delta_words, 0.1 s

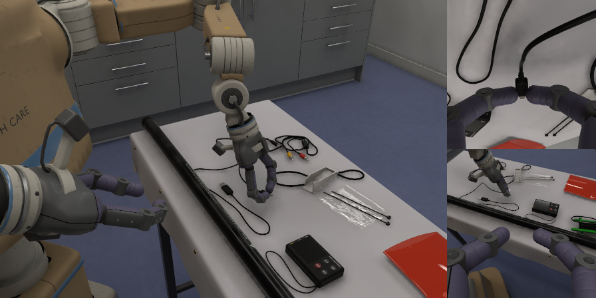R -99 314 375, 55 54 64, 74 5 -68, 24, tips 0 -21 146, 0 20 147. L 85 562 675, 34 93 -17, 44 1 90, 7, tips 0 13 130, 0 -11 130. Camera 598, -1 55 84, 100 2 0

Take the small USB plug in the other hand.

R right 14 down 14 away 1 tipaway 4 cw 6 tipleft 6 open 1t500500500i500500500 L left 1 up 27 near 17 tipnear 2 ccw 3 tipleft 3 close 7t500497498i500507497
